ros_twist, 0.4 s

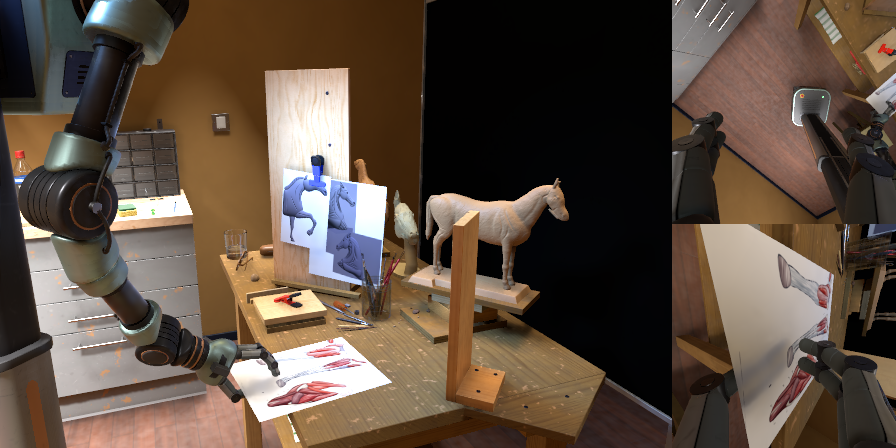R 216 -313 791, 65 -50 -57, 46 -34 82, 31, tips 0 -25 146, 12 24 146, -12 23 147. L 314 327 1376, 0 0 -100, 0 -100 0, 126, tips 0 75 145, 12 -74 147, -12 -74 147. Camera -561 -846 1353, 87 42 -25, 43 -90 -1

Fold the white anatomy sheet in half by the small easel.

right_twist: {linear: {x: 0.001, y: -0.001, z: 0.005}, angular: {x: 0.00, y: 0.00, z: 0.00}}
right_gripper: {position: 0.022}
right_thumb: {thumb_x: 0.000, thumb_y: 0.011, thumb_z: -0.001}
right_index: {index_x: 0.000, index_y: -0.007, index_z: 0.001}
right_middle: {middle_x: 0.000, middle_y: -0.011, middle_z: 0.000}
left_twist: {linear: {x: 0.000, y: 0.000, z: 0.000}, angular: {x: 0.00, y: 0.00, z: 0.00}}
left_gripper: {position: 0.126}
left_thumb: {thumb_x: 0.000, thumb_y: 0.000, thumb_z: 0.000}
left_index: {index_x: 0.000, index_y: 0.000, index_z: 0.000}
left_middle: {middle_x: 0.000, middle_y: 0.000, middle_z: 0.000}
